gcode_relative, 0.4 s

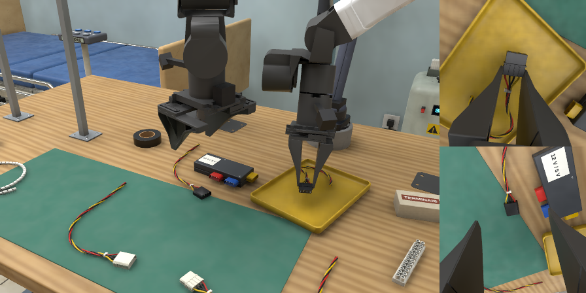R 333 -127 101, -1 0 -100, -98 19 1, 75. L 260 63 44, 26 11 -96, 37 -93 0, 22. Camera 805 279 393, -72 -53 -45, -59 81 0

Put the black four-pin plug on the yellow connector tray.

T1 G91 G1 X-5.7 Y-9.1 Z6.9 A0.0 B0.5 C0.1 S74.8
T2 G91 G1 X0.1 Y1.3 Z-26.2 A-0.3 B0.0 C0.2 S12.1
